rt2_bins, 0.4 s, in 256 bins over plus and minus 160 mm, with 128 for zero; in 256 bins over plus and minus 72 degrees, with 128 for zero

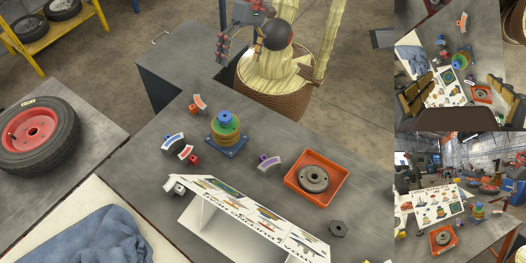R 381 59 292, 47 7 -88, -85 29 -44, 132. Camera 961 457 935, -38 -44 -81, -62 77 -12

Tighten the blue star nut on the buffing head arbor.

1 128 128 128 128 128 128 0
